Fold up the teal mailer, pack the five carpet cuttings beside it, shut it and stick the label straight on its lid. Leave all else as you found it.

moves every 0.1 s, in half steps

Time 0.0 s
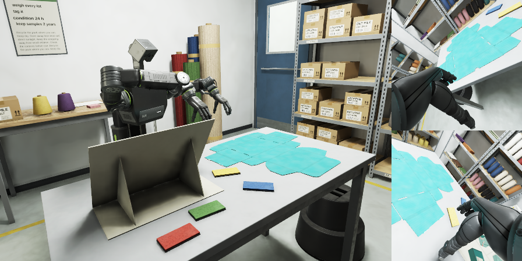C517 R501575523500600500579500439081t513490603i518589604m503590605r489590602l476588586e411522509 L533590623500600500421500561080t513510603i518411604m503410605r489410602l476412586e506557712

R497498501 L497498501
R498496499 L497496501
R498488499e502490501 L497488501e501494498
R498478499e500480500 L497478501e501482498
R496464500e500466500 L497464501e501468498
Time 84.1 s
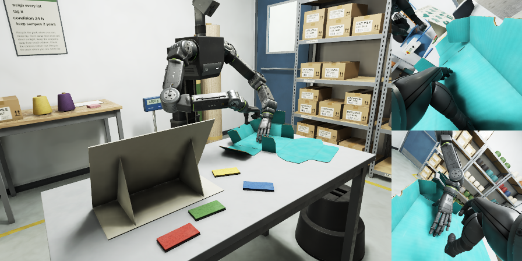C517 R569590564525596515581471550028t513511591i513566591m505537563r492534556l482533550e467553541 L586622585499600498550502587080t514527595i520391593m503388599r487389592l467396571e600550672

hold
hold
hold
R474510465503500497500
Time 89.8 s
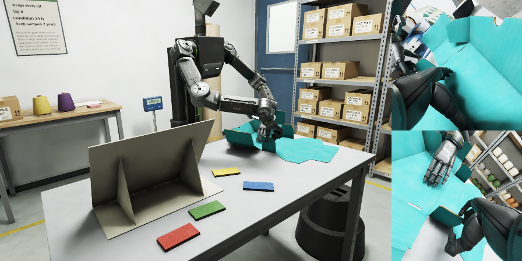C517 R584610532494600494577509564027t513512590i513567591m505537560r492534556l482533550e502548539 L586622585500600498550502587080t514527595i520391593m504388599r487389592l467396571e600550672

R506546511497500501500
R502502512
R499474508
R497470507m500499500
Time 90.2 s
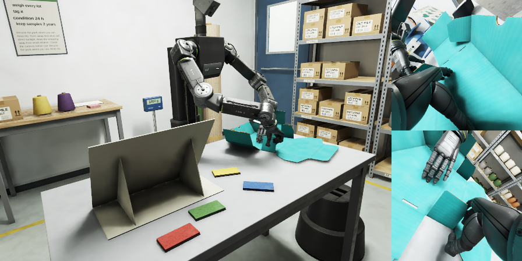C517 R585614534493600493577510563027t513512590i513567591m505537563r492534556l482533550e504549540 L586622585499600498550502586080t514527595i520391593m505388599r487389592l467396571e600550672

hold
hold
hold
hold
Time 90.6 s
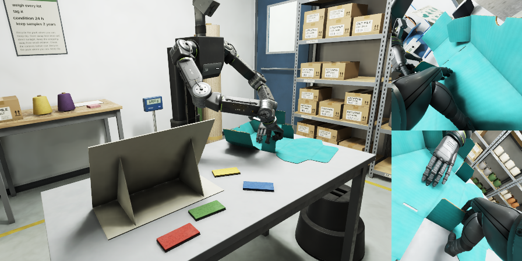C517 R585611535494599492577510563027t513512590i513567591m505536563r492534556l482533550e503548539 L586622585499600498550502586080t514527595i520391593m505388599r487389592l467396571e600550672

hold
hold
Rt500505500i500495500
hold
Ri500495500
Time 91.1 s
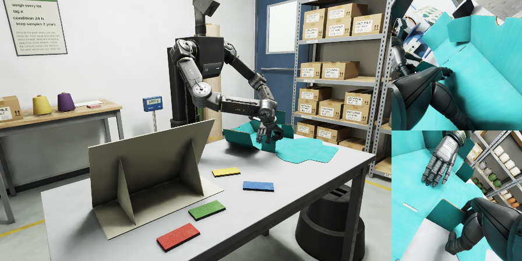C517 R585611535494600492577510563022t513515590i513563591m505536563r492534556l482533550e503548539 L586622585499600498550502586080t514527595i520391593m505388599r487389592l467396571e600550672

Ri501495500
Ri501495500
Rt501501500i501495500
Rt501503500i500501500
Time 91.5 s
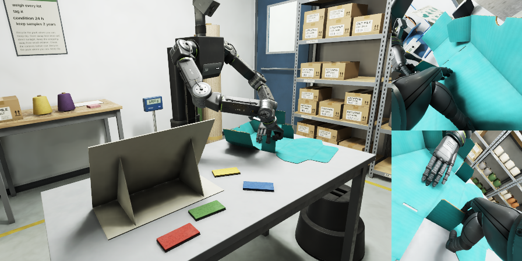C517 R585611535494600492577510563017t513518591i514558592m505536563r492534556l482533550e503548539 L586622585499600498550502586080t514527595i520391593m505388599r487389592l467396571e600550672

Rt501504500i500501500
Rt500504500
Rt500504500
Rt500503500
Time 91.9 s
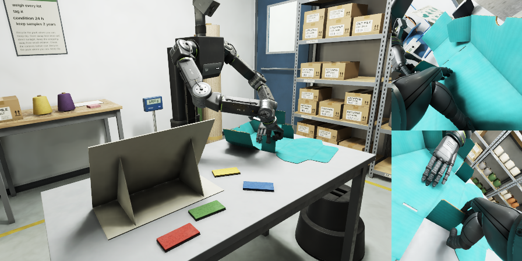C517 R585611535494600492577510563013t514522591i514559592m505536563r492534556l482533550e503548539 L586622585499600498550502586080t514527595i520391593m505388599r487389592l467396571e600550672

Rt500503500
hold
Rt500502500
Rt500502500
hold
Rt500502500
hold
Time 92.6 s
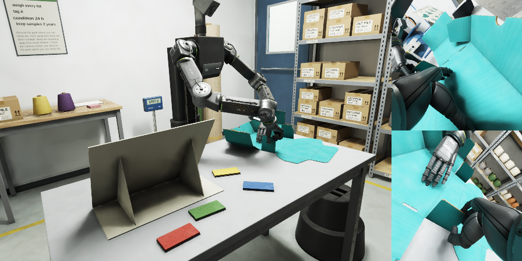C517 R585611535494600492577510563009t514527591i514559592m505536563r492534556l482533550e503548539 L586622585499600498550502586080t514527595i520391593m505388599r487389592l468396571e600550672

hold
Rt500501500
Rt500498499i500498499m500500499
Rt501504497i501492497m500500498r500500498l500500498
Rt501511494i502486494m500500497
Rt502515492i503484492m500500497r500500497
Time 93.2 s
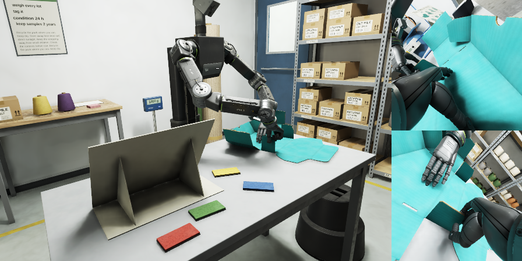C517 R585611535494600492577510563000t515533587i515551588m505536560r492534554l482533549e503548539 L586622585499600498550502586080t514527595i520391593m505388599r487389592l468396571e600550672

Ri502488494m500500497l501500498
Rt502509496i502490496m500500497r500500498
Rr500500498l501500498
Rt502510495i502488495m500500497r500500498l500500498
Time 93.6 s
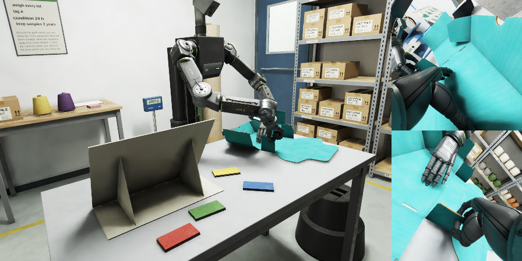C517 R585611534494600492577510563000t516536587i518548589m505536556r492534551l483533547e503548539 L586622585499600498550502586080t514527595i520391593m505388599r487389592l467396571e600550672

Rt502511494i501487493r500500498
Rt502512493i501486492m500500498r500500498l500500498
Rt503513493m500501498r500500498
Rt504513492i503485491r500501498l500501498
hold
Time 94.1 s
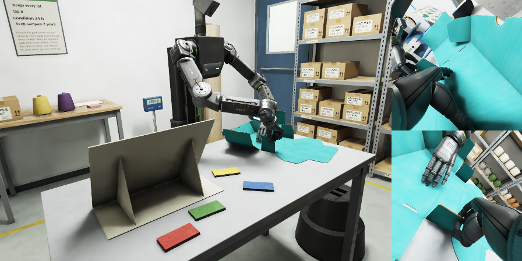C517 R585611535494600493577510564000t514536588i515548590m505537553r492534549l482533544e503548539 L586622585499600498550502586080t514527595i520391593m505388599r487389592l467396571e600550672

R492496503496500500500
R478484517487502501500
R461474529478504501500r499501499l500501499
R449472539473502502500
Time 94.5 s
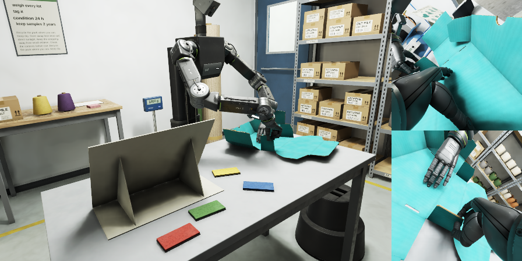C517 R583608536493599487577513562000t514536588i516548591m505537553r492535548l482534543e499548538 L586622585499600498550502586080t514527595i520391593m506388599r487389592l467396571e600550672

R442478545474502500500e429496478
R438484548477500499500
R437496551479500498500
R437508551483498495500
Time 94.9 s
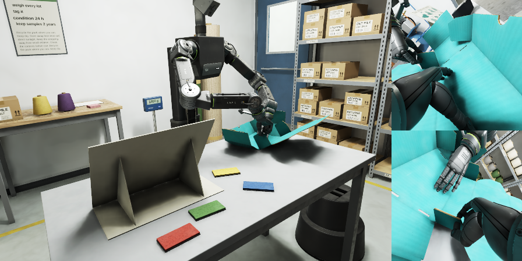C517 R575605542494596473578521559000t514535588i516548590m505537553r491535547l482535543e488548535 L586622585499600498551502586080t514527595i520391593m507387599r487389592l467396571e600550672

R439520550486498492500
R446530544489498491500
R454536537491498492500
R461538529492498492500
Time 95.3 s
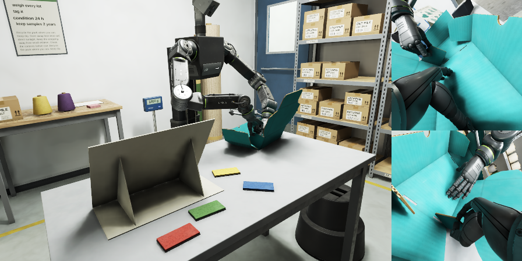C517 R566607550500594466578521559000t515535589i516547589m505537553r491535547l482535543e478550536 L586622585499600498551502586080t513526595i520391593m507387599r487389592l467396571e600550672

R472534521t503515490i502487493r500501500
hold
R492516503498500499500
hold
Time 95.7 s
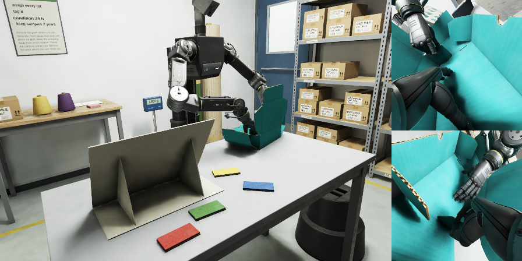C517 R563610553503593464578520559000t516535589i516547588m505537553r491536547l482535543e475551537 L586622585499600498551502586080t513526595i520391593m507387599r487389592l467396571e600550672

hold
hold
hold
L501474503502502501500
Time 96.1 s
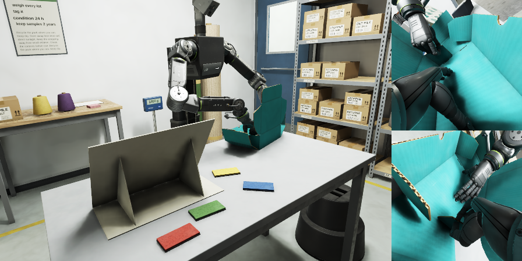C517 R563611553503593464578520559000t516535589i516547588m505537553r491536547l482535542e474551538 L586622585499600498551502586080t513526595i520391593m506387599r487389592l467396571e600550672

Rt503516489i502488495 L498428504502506501500
L497386501500508500500t494500499m497501500
L497360503
L495352507500504500500t497503498m500495496
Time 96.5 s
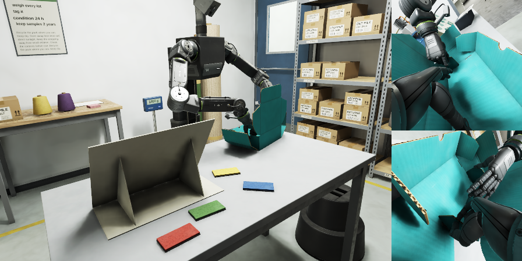C517 R564611552503593464578520559000t516535589i516547589m505537553r491536547l482535542e474551537 L586606585500600498554502584080t507525596i520391593m503390600r487389592l467396571e604546675

L496354509t500501499
L502368520497496501500
L508390538495488502500
L516418564491478505500
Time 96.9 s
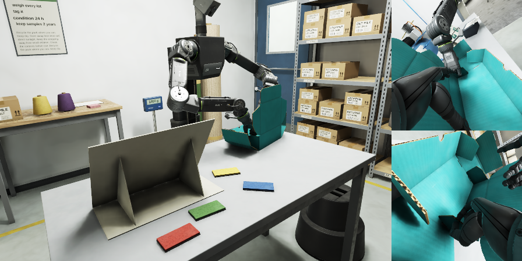C517 R563611552503593464578520559000t516535589i516547589m505537553r491536547l482535542e474551537 L587586588500600496551504586080t508525595i520391593m503390599r487389592l467396571e609538680

L525442585487470505500
L530464604482464506500e488454641
Rt502516488 L533478616480458507500
L534486623480456507500
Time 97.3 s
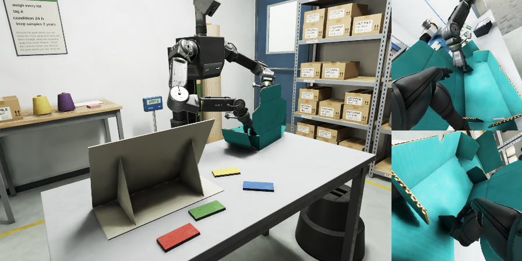C517 R563611552503593464578520559000t516535589i516547589m505537553r491536547l482535542e474551538 L592580603498599486533514594080t508525595i520391593m503390599r487389592l467396571e608532701

L535490626480454507500
L535494622480454507500
L536496615481454505500
L532500603481456503500
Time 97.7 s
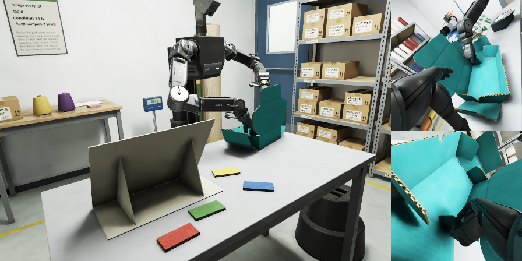C517 R563611552503593464578520559000t516535589i516547589m505537553r491536547l482535542e474551538 L599579622500597475507525597080t508525595i520391593m503390599r487389592l467396571e601519723

L528504592484458502500
L522508577487462501500
L516510564488464502500
L514512554489466500500e476472527
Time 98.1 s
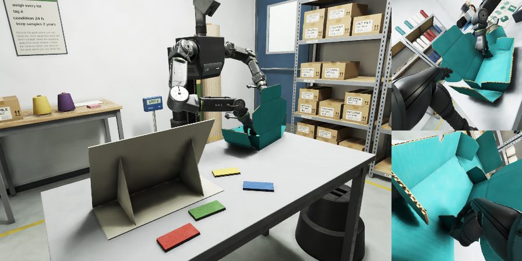C517 R563611552503593464578520559000t516535589i516547589m505537553r491536547l482535542e474551538 L604580634506595468486532594080t508525595i520391593m503390599r487389592l467396571e594510733

L516516548490464498500e481480520
Rt501516487i502489495 L517520546488460497500
L521522544488454497500
L522522544488454497500
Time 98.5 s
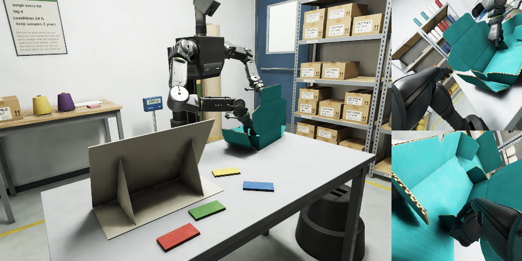C517 R563611552503593464578520559000t516535589i516547589m505537553r491536547l482535542e474551538 L607584641514593465466537586080t508525595i520391593m503390599r487389592l467396571e591508736

L516516533491464496500
hold
L502504510
hold
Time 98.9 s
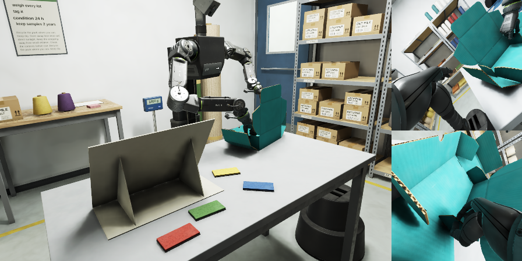C517 R563611552503593464578520559000t516535589i516547589m505537553r491536547l482535542e474551538 L609586644520591464456541580080t508525595i520391593m503390599r487389592l467396571e589509737

hold
hold
L497498501500500500500t506499502i499504503m500507503r500504503l502502502
Li498505504m500514506r502512507l503502504
Lm500514506r501513507l505502503
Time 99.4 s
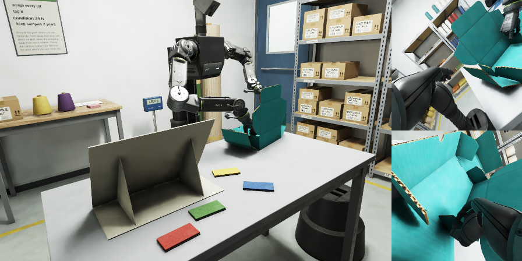C517 R563611552503593464578520559000t516535589i516547589m505537553r491536547l482535542e474551538 L610585644520591465456541580080t513524597i519395596m503399603r488397597l470398573e589509737

Li499506504m500512504r500513506l502503504
Li499508505m500508501r497514505l499509508
Li499509505r497514504l495510509
Rt502516486i502489495 Li499509504m500503500r498514503l496511508
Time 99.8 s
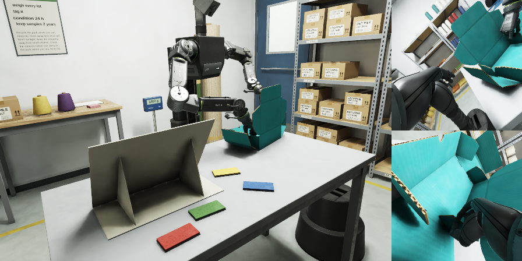C517 R563611552503593464578520559000t516535589i516547589m505537553r491536547l482535542e474551538 L609585644520591464456541580080t514523598i518404601m503409605r486414603l468407582e589509737

Li500508504r500514502l497512507
Lr501514501l497512506
Lr502514500l499512505
Lr502514499l502511504
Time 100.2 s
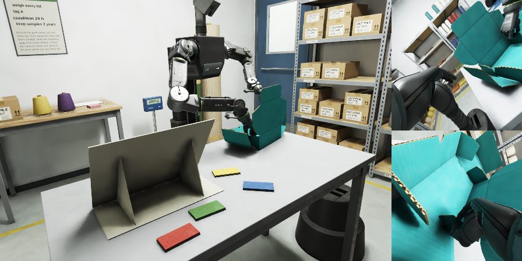C517 R563611553503593464578520559000t516535589i516547589m505537553r491536547l482535542e474551538 L610586644520591464456541580080t514523598i518411604m503410605r487432604l465422590e589509737

Lr502512499l504511503
Lr501510499l504511502
Lr501509499l504511502
Rt502515487i502490497 L496502498498498499500r500505500l503506501
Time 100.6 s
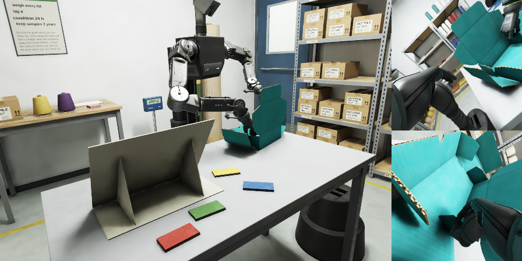C517 R563611553503593464578520559000t516535589i516547589m505537553r491536547l482535542e474551538 L610586644520591464456541580080t514523598i518411604m503410605r489445603l470435593e589509737

R496506498t501514488i501492498 L489518485495486496500r501505500l503506500
Rt501513490i501493499 L479536467490472493500r501505499l503506500
R496508498t501512491 L468552452486466492500r501506499l503506500
Rt501511491i501494499 L463560443486466492500l502506500
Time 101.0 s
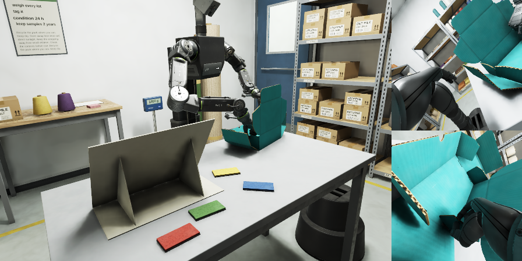C517 R563611553503593464578520559000t515535588i515548591m505538553r491536547l482535542e474551538 L607591640528589463447546571080t514523598i518411604m503410606r490451602l474442593e579524739

L461564444490474493500l502506499
R498508499t501510492 L457564447l502506499
Ri501494498 L449546446l502505499
Rt501510493 L443522441
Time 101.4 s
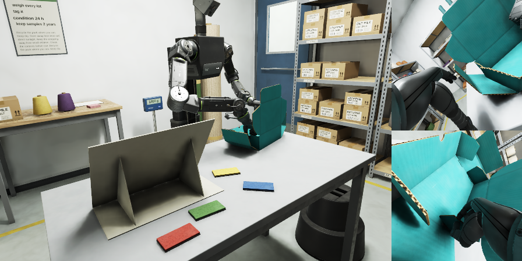C517 R563611553503593464578520559000t515535588i516548591m505538552r491536547l482535542e474551538 L601600632533587463442550564080t514523598i518411604m503410606r490452602l476449592e565545733

L439500435
L437488434e479550458
Rt501509493i501495498 L436488431e476550455
L435496433i500502501e471550451
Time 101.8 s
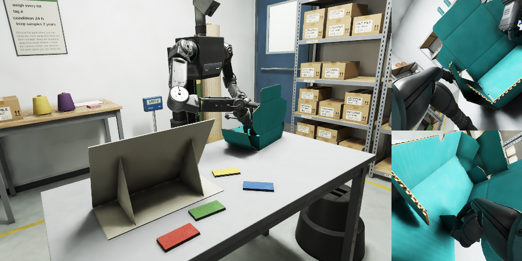C517 R563611553503593464578520559000t515535588i516548591m505538552r491536547l482535542e474551538 L591599621534587463442550564080t514523598i518410604m503410606r490452602l476450591e561553726

Rt501509494 L441510440i500503501e466548453
Rm500500501 L451520451
L468520467i501503501
hold
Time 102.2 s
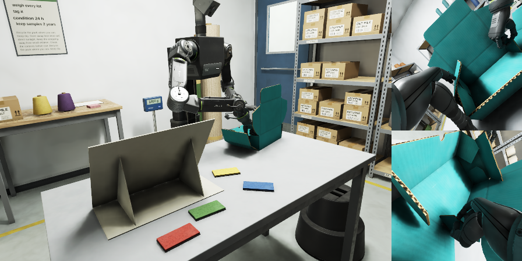C517 R563611553503593464578520559000t515535588i516548591m505538552r491536547l482535542e475551538 L584602614534587463442550564080t514523598i517410604m503410606r490452602l476450591e555560720

Li502503501
hold
Lr500499500
L498502499r500499499
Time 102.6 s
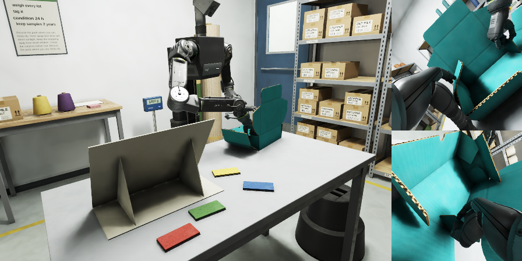C517 R563611553503593464578520559000t515535588i516548591m505538552r491536547l482535542e475551538 L583602614534586463442550564080t514523598i518410604m503410606r490452602l476450591e554561719

Lt500498501r500496500l500495500
Lt499490504r501496500l500493501
Lt498489505i500503502r501492502l500493501
Lt497486505r501492502l500493500
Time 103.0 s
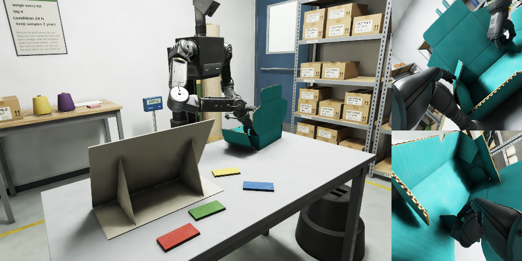C517 R563611553503593464578520559000t515535588i516548591m505538552r491536547l482535542e475551538 L583602614534586463442550564080t512514602i518410604m503410606r490447602l476443592e554561719

Lt496482504i499503501r502492502l500493500
Lt495481504i499502501r502492501l501493500
Lt493481502r502492501l501493500
Lt493482500r502492501l501493499
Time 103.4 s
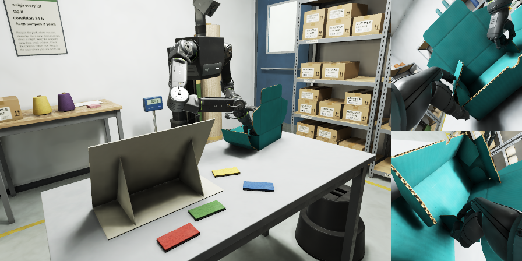C517 R563611553503593464578520559000t515535588i516548591m505538552r491536547l482535542e475551538 L583602614533587463442550564072t506495606i517410604m503410606r492439604l477434592e554561719

Lt494481500r501492501l501493499
Lt499483499i501503501r499492501l500493499
Lt505488500r497492501l500493499
Lt508493500i502504501r497492500l499493498
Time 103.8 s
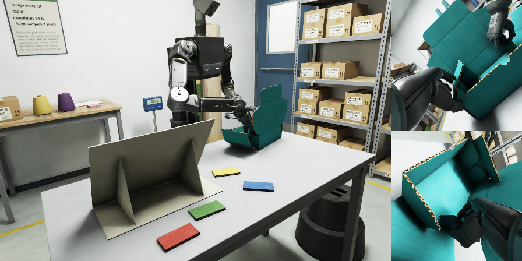C517 R563611553503593464578520559000t515535588i516548591m505538552r491536547l482535542e474551538 L583602614533587463442550564057t503480605i517410604m503410606r490429605l477425591e554561719

hold
hold
Rt501509495i501494497
hold
Lt506486498i499503501r500492499l498494498
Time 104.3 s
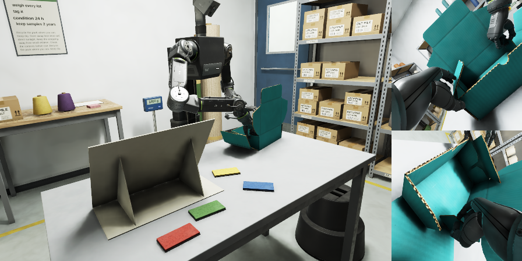C517 R563611553503593464578520559000t515535588i516548591m505538552r491536547l482535542e474551538 L583602614533587463442550564056t508479606i518411604m503410606r489425605l477422589e555561719

Lt508486498
Lt508487498r500492499l499494497
Lt506492499r500492498l499494497
Lt503494499r500492498l499494497
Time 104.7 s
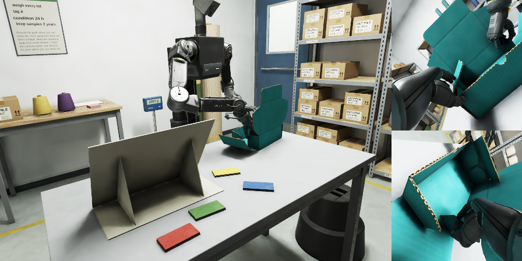C517 R563611553503593464578520559000t515535588i516548591m505538552r491536547l482535542e474551538 L583602614533587463442550564048t514471605i517410604m503410606r489415603l475414586e555561719

Lt501494499i502503502r500493498l498494497
Lt498494498l498495497
hold
hold
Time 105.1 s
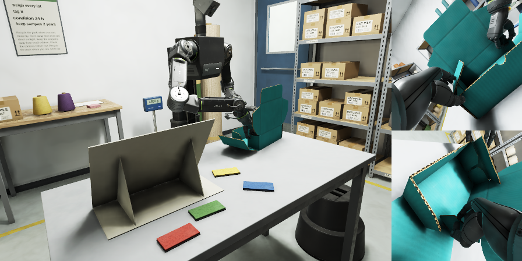C517 R563611553503593464578520559000t515535588i516548591m505538552r491536547l482535542e474551538 L583602614533587463442550564047t513470605i518411604m503410606r489408602l472407583e555561719

hold
L494510489
L488520482500502500500
L487526479500504500500
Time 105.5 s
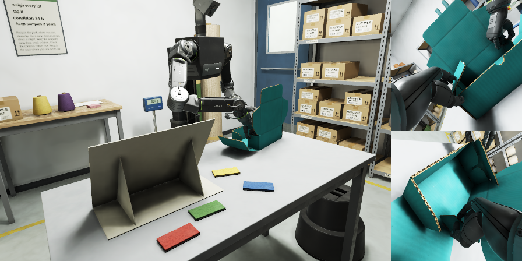C517 R563611553503593464578520559000t515535588i516548591m505538552r491536547l482535542e474551538 L582603613533587463442550564046t511470605i518411604m503410606r489408602l472407582e554562718

Rt502508496 L494526484i500499500r500498500l500498498
L503524497t501496499i500498499
L512520507i500498499
Rt502509495i501493496 L516524513i500501500m501503500
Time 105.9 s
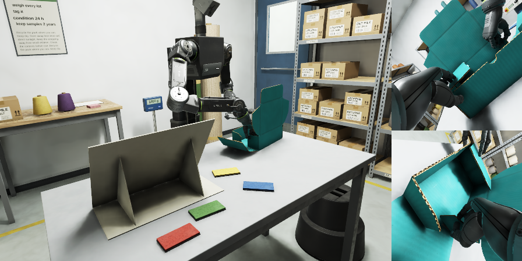C517 R563611553503593464578520559000t515535588i516548591m505538552r491536547l482535542e474551538 L582606611533586461443551565047t512467604i518407603m503407605r489406601l473407582e553562717

L515528515t500497499i499503501m501506501
Lm500508502
L508520508
hold
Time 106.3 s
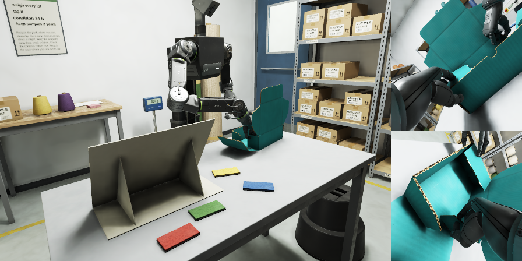C517 R563611553503593464578520559000t515535588i515548591m505538552r491536547l482535542e474551538 L583608613534586461444552565047t513466604i518409603m505404603r489405601l473407582e553562717

L506512502i500503501
Lt499499500r500504501
Lt498499500i501503502r500505502
Lr500506502
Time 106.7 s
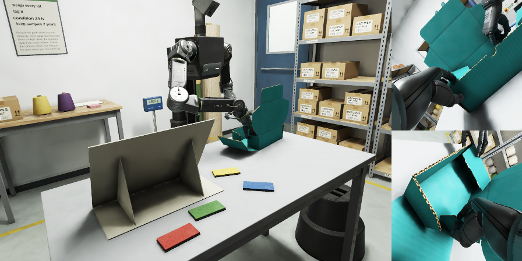C517 R563611553503593464578520559000t515535588i515548591m505538552r491536547l482535542e474551538 L583609613534586461444552565046t512466604i518410604m505404603r489405601l473407582e553562717

Lt498498499i501503501m499506502r499508503
L504510502503498503500t498498499i500503501
L504510502503490503500
L504512502503484503500
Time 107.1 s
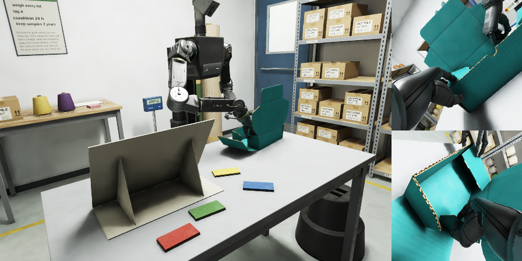C517 R563611553503593464578520559000t515535588i516548591m505538552r491536547l482535542e474551538 L584609613534586461443552564045t512466604i518412605m505405604r488406601l473406582e552562717

L505512504503478503500
L505512504503474503500e472514479
L507512505503472503500t501498499i498498499r501500500l499498498
L507512505503474503500t502499500i496497499m497506502r503499499
